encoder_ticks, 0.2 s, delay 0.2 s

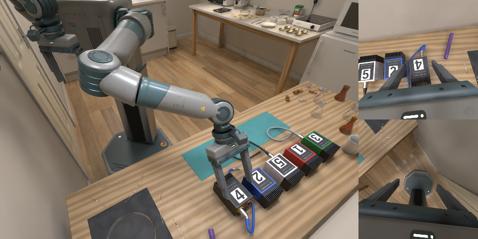R joints 147 -2 -119 123 -41 46 -93, 357 62 307, 0 0 -100, 0 -100 0, 128. L joints 92 4 109 99 122 57 109, 547 712 99, 35 36 -87, 72 -69 0, 92. Torso joints 720. Camera 889 624 672, -72 -20 -67, -24 97 -4
3717,2027,690,3443,1587,2570,992,128,3090,2095,3288,3178,3434,2701,3291,92,720

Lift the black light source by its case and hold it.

3717,2027,690,3443,1587,2570,992,128,3032,2107,3325,3135,3492,2674,3284,92,720
